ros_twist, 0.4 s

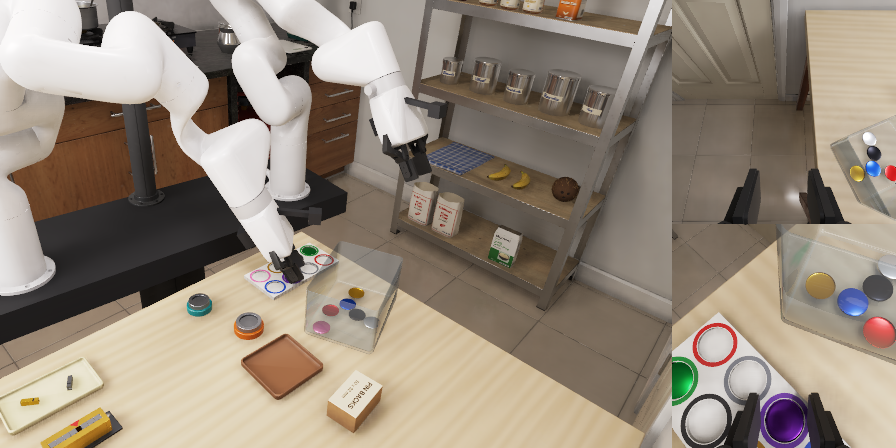R 406 84 798, 32 38 -87, 77 -64 0, 37. L 490 314 993, 58 6 -81, 11 -99 0, 37. Camera 1045 -420 1399, -61 59 -52, 66 75 7

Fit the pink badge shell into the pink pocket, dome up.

right_twist: {linear: {x: 0.030, y: -0.092, z: 0.127}, angular: {x: 0.04, y: -0.03, z: 0.00}}
right_gripper: {position: 0.037}
left_twist: {linear: {x: 0.029, y: -0.119, z: -0.044}, angular: {x: -0.29, y: 0.13, z: -0.38}}
left_gripper: {position: 0.000}
